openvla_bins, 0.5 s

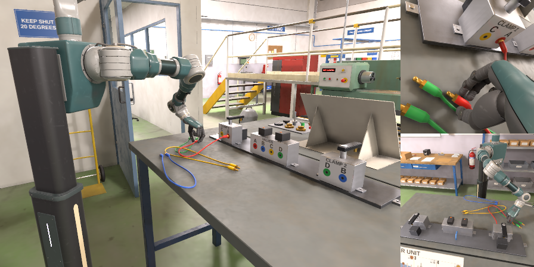R -22 36 1406, 0 97 23, 99 4 -16, 16, tips 15 31 124, 24 63 126, 6 62 125, -10 40 66, -22 39 59. Base. Camera 415, -2 -97 -26

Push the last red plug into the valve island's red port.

127 133 129 128 128 128 0 130 152 119 126 117 124 128 117 123 128 128 124 129 128 124 128 128 128
